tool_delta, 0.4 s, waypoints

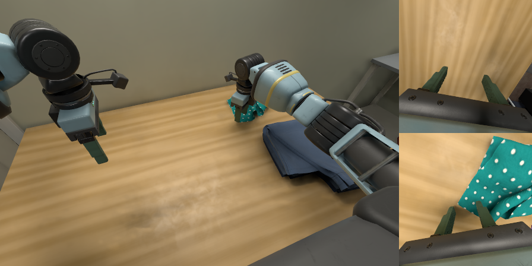R 168 472 559, 5 100 5, 62 -7 78, 47. L -225 312 269, 0 100 -1, 38 0 -93, 77. Base. Head -20 46. Camera 1283, 0 72 70, 100 0 0

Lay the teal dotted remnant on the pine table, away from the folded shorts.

R506495522500500499500 L500500500500500500500 B500500500
